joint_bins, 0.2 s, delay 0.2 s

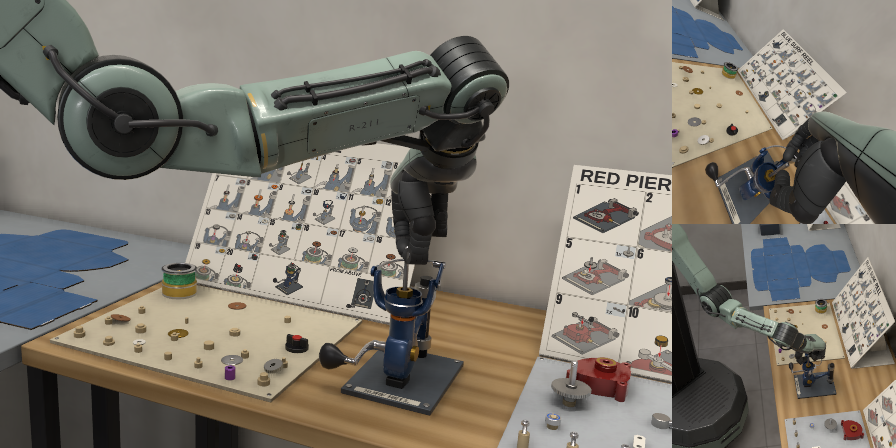R joints -3 38 65 35 -92 -70, 704 157 168, -1 -1 -100, 20 98 -2, 7, tips 22 38 128, 24 75 131, 8 53 89, -13 48 80. Torso joints 730. Base. Camera 360 -660 440, 28 93 -25, 96 -28 5

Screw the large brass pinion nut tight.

128 129 131 128 125 130 15 128 128 128 128 128 128 128 128 128 128 128 128 128 128 128 128
